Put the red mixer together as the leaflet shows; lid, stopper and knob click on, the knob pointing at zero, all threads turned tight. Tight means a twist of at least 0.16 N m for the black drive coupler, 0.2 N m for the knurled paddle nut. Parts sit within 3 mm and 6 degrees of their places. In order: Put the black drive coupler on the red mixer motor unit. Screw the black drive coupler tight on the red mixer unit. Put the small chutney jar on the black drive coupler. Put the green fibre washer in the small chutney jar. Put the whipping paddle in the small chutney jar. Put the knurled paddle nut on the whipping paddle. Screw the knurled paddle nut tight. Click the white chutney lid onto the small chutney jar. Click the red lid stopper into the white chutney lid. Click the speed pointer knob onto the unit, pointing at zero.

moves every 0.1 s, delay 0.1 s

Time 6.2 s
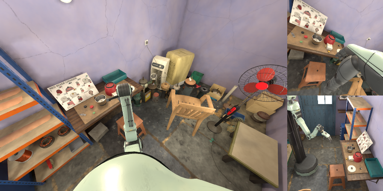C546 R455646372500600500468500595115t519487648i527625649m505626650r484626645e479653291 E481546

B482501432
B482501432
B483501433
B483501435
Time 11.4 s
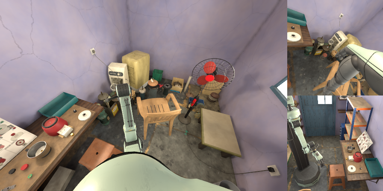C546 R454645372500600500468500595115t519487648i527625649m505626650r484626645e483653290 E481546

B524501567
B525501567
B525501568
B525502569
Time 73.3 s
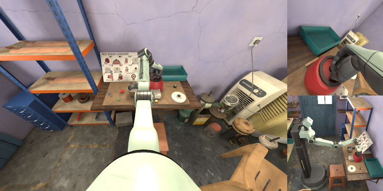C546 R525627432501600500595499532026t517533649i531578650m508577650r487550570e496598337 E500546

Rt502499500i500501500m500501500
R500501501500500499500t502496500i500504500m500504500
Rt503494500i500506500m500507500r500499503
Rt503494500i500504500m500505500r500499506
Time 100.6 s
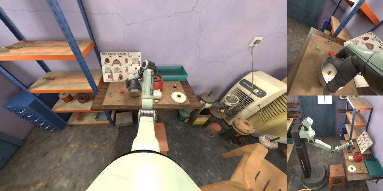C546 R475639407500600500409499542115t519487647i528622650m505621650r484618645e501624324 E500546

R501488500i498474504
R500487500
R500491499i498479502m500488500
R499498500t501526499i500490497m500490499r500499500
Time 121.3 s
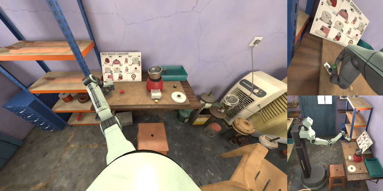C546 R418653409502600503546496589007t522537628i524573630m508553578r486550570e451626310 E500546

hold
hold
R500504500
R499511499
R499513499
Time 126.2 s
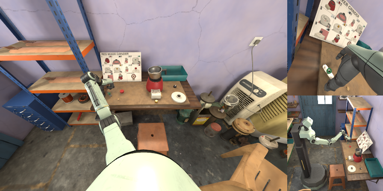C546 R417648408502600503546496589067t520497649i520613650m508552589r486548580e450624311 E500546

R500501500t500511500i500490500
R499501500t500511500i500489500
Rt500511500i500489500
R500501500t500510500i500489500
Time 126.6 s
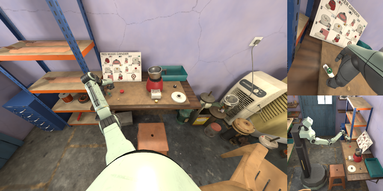C546 R417649408502600503546497589047t519510649i520600650m508552589r486548580e450624311 E500546

R500501500t500510500i500489500
R500502500t500509500i500489500
Rt500509500i500496500
R499501500t500509500i500496500
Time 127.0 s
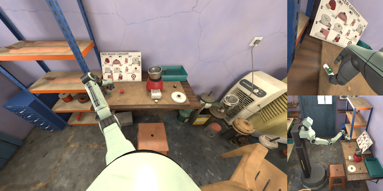C546 R417649408502600503546496589028t519522649i520586650m508552589r486548580e450624310 E500546

R499501500t500500499r500500499
R500501500t501503499i501492499m500500497r500501497
R500501500t500501500i500498500m500500501r501500500
R500501500501500500500t500501500m500500501r500500501
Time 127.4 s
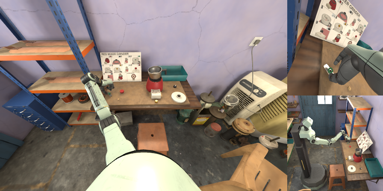C546 R417650408502600503546496589021t520527648i521581650m508552588r486549578e450624310 E500546

R500501500t500504500i500497500m500500499r500500499
R499502500t500501500i499500500m500500501r500500501
R499503500t500502500i500498500m500500501r500500501
R500508500i500502500
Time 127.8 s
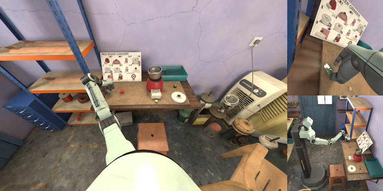C546 R417651409502600504546496589018t520530648i520581650m508552589r487548579e450624310 E500546

R500512500i500501500
R500511500
R500507500
hold
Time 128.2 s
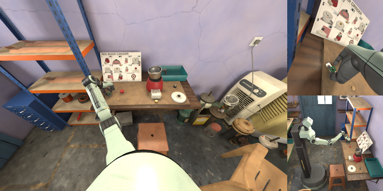C546 R417655409502600504546496589018t520530648i520582650m508552590r487548580e451626309 E500546

R500501500
hold
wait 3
R500500499i500499500
Rt500504500i500496500
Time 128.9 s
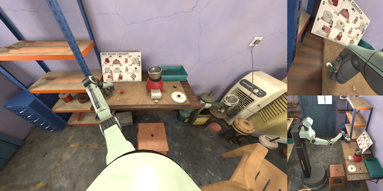C546 R417656409502600504546496589018t520530648i520582650m508552590r487548580e451626309 E500546

hold
Ri500496500
Rt499503500i500496500
Rt499503500i500496500
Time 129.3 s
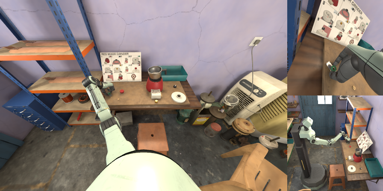C546 R417656408502600504546496589012t520534648i521578650m508552590r487548580e451626309 E500546

Rt499503500
Rt500501500
Rt501503499i501496499m500500497r500500497
Rm500499496r500500496
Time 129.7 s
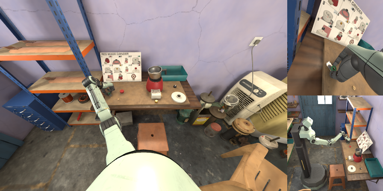C546 R417656408502600504546496589009t519536649i521576650m508552590r487548580e451626309 E500546

R501498500t501505499i501495499
R501490500m500500496r500500496
R502480500m500500496
R509475502m500500496r500500497
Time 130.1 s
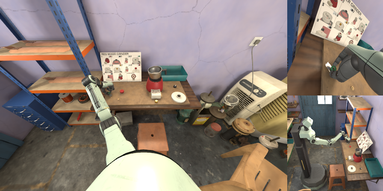C546 R417653408502600504545496589008t520536648i521575650m508552585r487549575e451626309 E500546

R518476504500499500500m500500497r500501498
R533476508500497500500
R546475511499495500500
R553475512499495500500
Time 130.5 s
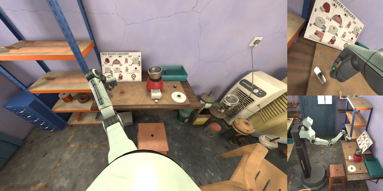C546 R428642411502600504543495590008t520536648i521575650m508552581r487549572e454625312 E500546

R554475512500495500500m500501499r500501499
R553475511500495500500
R553474512500495499500
R553474513500496499500
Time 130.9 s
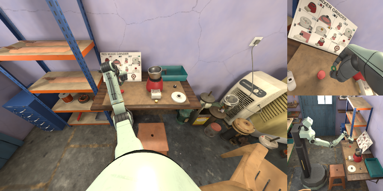C546 R452630416501600504535495594008t520536648i521575650m508553580r486550571e467625318 E500546

R553475512500496500500
R553474512500495500500
R554474512500495500500
R553474512500496500500
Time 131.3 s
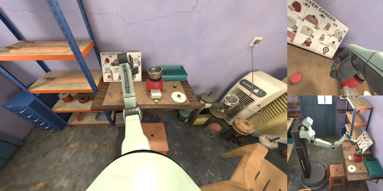C546 R476619422501600504528495596008t520536648i521575650m508553580r486550571e480621325 E500546

R553475512500496500500
R553474512500495500500
R553474511500495500500
R553474511500495500500
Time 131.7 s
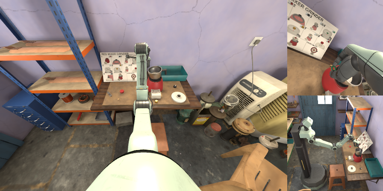C546 R499607427501600504521496598008t520536648i521575650m508553580r486550571e495612331 E500546

R551476512501495500500
R542486510501497500500
R531497506501498500500
R519507504501498500500
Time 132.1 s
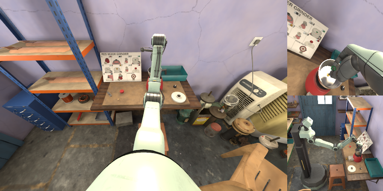C546 R520599431501600504515496599008t520536648i521575650m508553580r486550571e509601335 E500546

R511515503
R506523501
R503525501
R501520500
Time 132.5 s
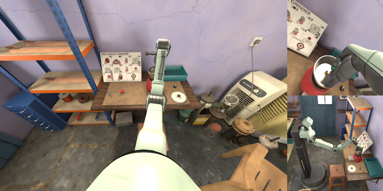C546 R525607432501600504513496599008t520536648i521575650m508553580r486550571e513603334 E500546

R500511500
R499506500
R499503500
hold
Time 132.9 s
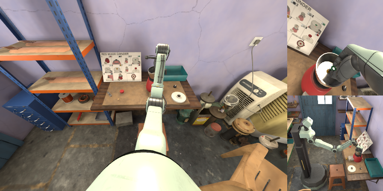C546 R525612432501600505513495599008t520536648i521575650m508553580r486550571e513608332 E500546

hold
hold
R500489499
R499478500
R499472500500499500500
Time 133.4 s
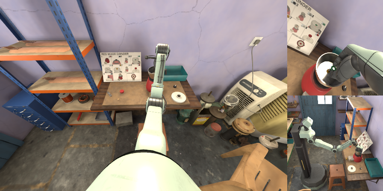C546 R525610432501600505513495599008t520536648i521575650m508553580r486550571e513607332 E500546

R501473501
R510479508499498500500
R519487515499497500500
R526494519500496500500
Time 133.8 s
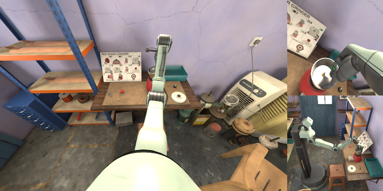C546 R526599434501600504511496599008t520536648i521575650m508553580r486550571e515597336 E500546

R529498522501495500500
R528500521501496500500
R524500518501497500500
R521501515502497500500
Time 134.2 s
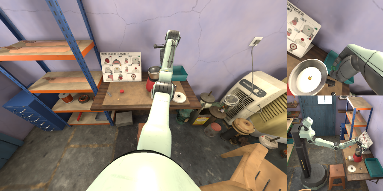C546 R538598443500600503505497600008t520536648i521575650m508553580r486550571e522582338 E500546

R516506511502497500500
R510512507
R504517505
R501520502
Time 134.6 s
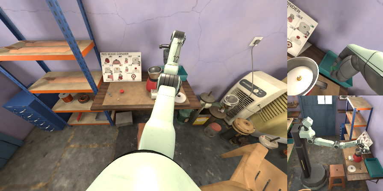C546 R545600448500600504501496600008t520536648i521575650m508553580r486550571e526573338 E500546

R500521500
R500520500
R501512498
R500505496
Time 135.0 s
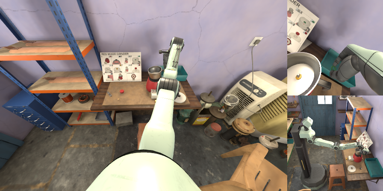C546 R546609448500600504501496600008t520536648i521575650m508553580r486550571e526579337 E500546

R500501494
R501501493
R502501494
R502502495
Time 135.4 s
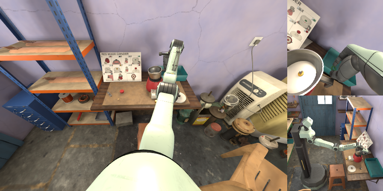C546 R546610446500600505501495600008t520536648i521575650m508553580r486550571e526585336 E500546

R502503497
R502504498
R502506498
R502507498
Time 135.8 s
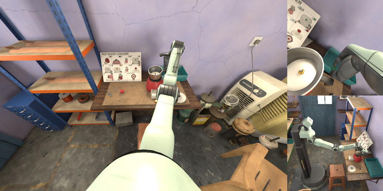C546 R547612444500600505501495600008t520537648i521575650m508553580r486550571e527587335 E500546

R503506499
R503504499
R501493500
R500480502
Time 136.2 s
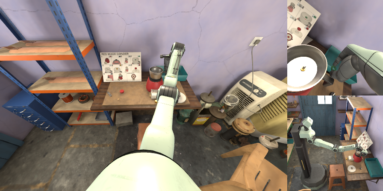C546 R548614444500600504501496600008t520537648i521575650m508553580r486550571e527589335 E500546

R498469503
R496467502
R488475496500502500500
R478487490500503500500
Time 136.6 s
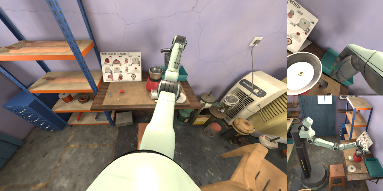C546 R547603445500600504501496600008t520537648i521575650m508553580r486550571e527580337 E500546

R471497485500504500500
R467502482499505500500
R468504481499505500500
R470503483499504500500
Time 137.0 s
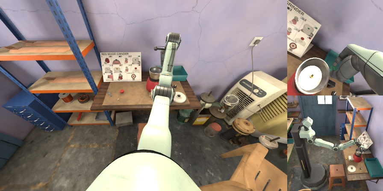C546 R536600438500600505507495600008t520537648i521575650m508553580r486550571e521592336 E500546

R478503487499503500500
R487502492499502500500
R493501496
R496501498
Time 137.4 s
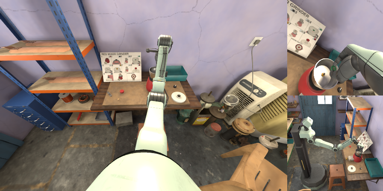C546 R526600433501600505512495599008t520537648i521575650m508553580r486550571e514600335 E500546

hold
hold
R500500499
hold
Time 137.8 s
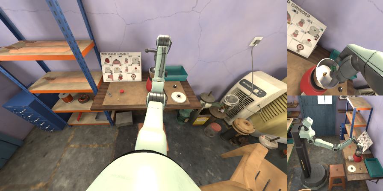C546 R525601432501600504512495599008t520537648i521575650m508553580r486550571e514600335 E500546

hold
R500502500
R500510500
R500518501
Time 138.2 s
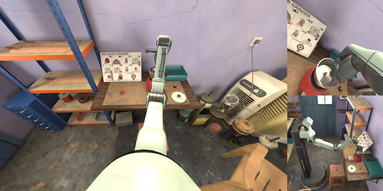C546 R525601432501600505512495599008t520537648i521575650m508553580r486550571e514601335 E500546

R500521501
R500520500
R500514500
R500508500
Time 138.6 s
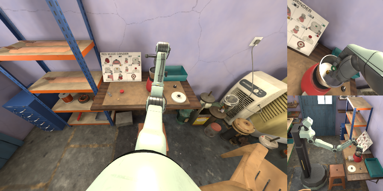C546 R525610432501600504512496599008t520537648i521575650m508553580r486550571e513606333 E500546

R500504500
hold
hold
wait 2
R500507500
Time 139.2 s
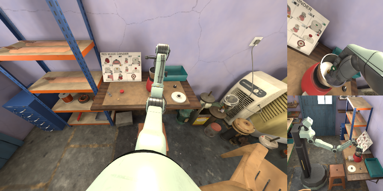C546 R525612433501600504512496599008t520537648i521575650m508553580r486550571e513607332 E500546

R500514501
R500513501
R500509500
R500508499
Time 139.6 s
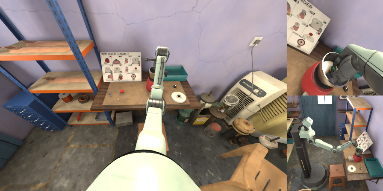C546 R525616433501600504512496599008t520537648i521575650m508553580r486550571e513610331 E500546

R500507500
hold
R500501500
hold
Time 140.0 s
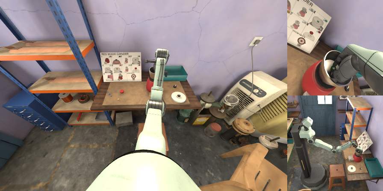C546 R525619433501600504512496599008t520536648i521574650m508553580r486550571e513611330 E500546

hold
Rt501502500i500498500
Rt499500500i500499500
Rt500499500i500501500
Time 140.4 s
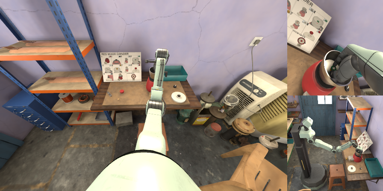C546 R525619433501600504512495599009t520536648i521575650m508553580r486550571e513611330 E500546

hold
Rt500499500i500501500
Rt500499500i500502500
Rt500498500i499503500
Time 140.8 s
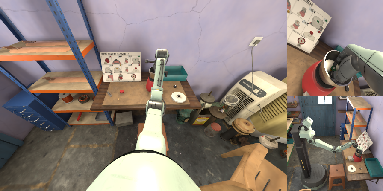C546 R525619433501600504512496599011t520535649i521576650m508553580r486550571e513611330 E500546

Rm500500501r500500501
Ri499502500m500499504r500499504
Rm500498505r500499506
R500495500m500498505r500499506
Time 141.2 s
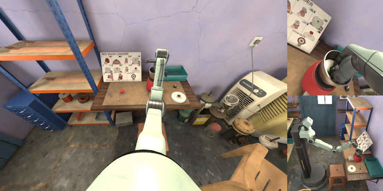C546 R525619433501600504512496599014t519533649i520579650m508553581r487550573e513611330 E500546

R500486500m500499504r500500502
R500477500r500499502
R500469500m500501502r500499502
R500469500
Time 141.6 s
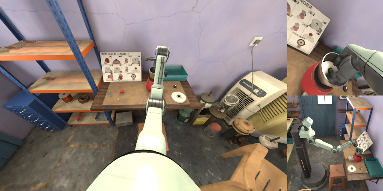C546 R525615433501600505512495599013t519533649i520580650m508551587r487549578e513608332 E500546

R500474500m500501502
R500482500
R500489500m499501501
R500494500
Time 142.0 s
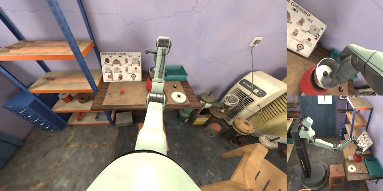C546 R525602433501600504512495599014t519533649i520580650m508552589r487548580e514601335 E500546

hold
R500499500
Rm500500501
hold
hold
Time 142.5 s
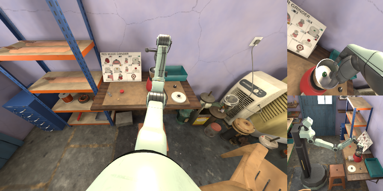C546 R525600433501600504512496599014t519533649i520580650m508552590r487548580e514599335 E500546

Rt500498500i500502500
Rt500489502i499513502
Rt500473503i499528502
Rt500462500i499538498
Rt500467497i500530496
Rt500480496i500518496
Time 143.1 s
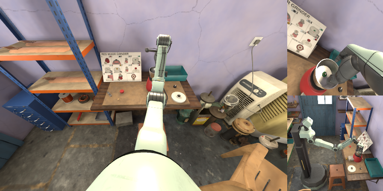C546 R525600433501600504512496599054t519507652i519607652m508552590r487548580e514599335 E500546

hold
hold
hold
R489500497500503500500t500504501i500497501
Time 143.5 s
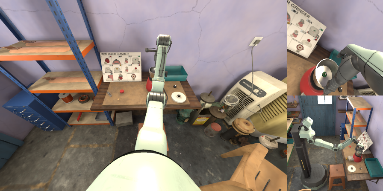C546 R525600433501600504512496599082t519488648i519625648m508552590r487548580e514599335 E500546

R476501494500505500500t500507501i500493502
R461502491500507500500t500510501i500490502
R450503489499510500500t500510500i500489501
R445508488499511500500t500511500i500490500
